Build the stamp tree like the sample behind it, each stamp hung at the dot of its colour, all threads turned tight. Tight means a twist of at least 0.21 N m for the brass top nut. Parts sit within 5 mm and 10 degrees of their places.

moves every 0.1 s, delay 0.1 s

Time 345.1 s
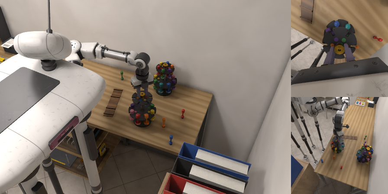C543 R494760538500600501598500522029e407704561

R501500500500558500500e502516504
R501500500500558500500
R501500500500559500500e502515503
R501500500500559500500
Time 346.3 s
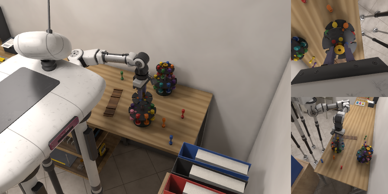C543 R494760538501600499435500424029e408717563

R501500500500559500500e501503501
R500500500500559500500e501495499
R500500500500558500500e501494499
R500500500500558500500
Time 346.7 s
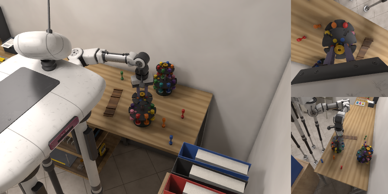C543 R494760538500600499400500497029e408715563

R500500500500559500500e503500500
R500500500500559500500e501493499
R500500500500558500500e502499500
R500500500500558500500e500498500
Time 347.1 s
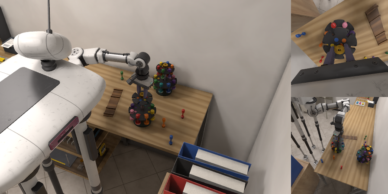C543 R494760538499600499431500572029e409716563

R500500500500557500500e500493499
R500500500500549500500
R500500500500538500512e501505501
R500500500500523500500
